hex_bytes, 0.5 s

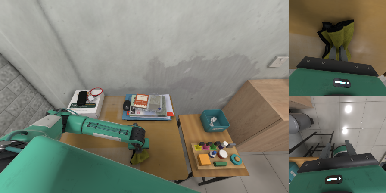R 755 662 26, -1 100 1, 18 1 -98, 50. L -35 759 236, 1 100 2, 100 -1 3, 12. Base. Head 17 49. Camera 778, 0 75 66, 100 0 0

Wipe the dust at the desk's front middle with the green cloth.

7F98007F98008008008B97E61B58058037F7809F157FC800800800800
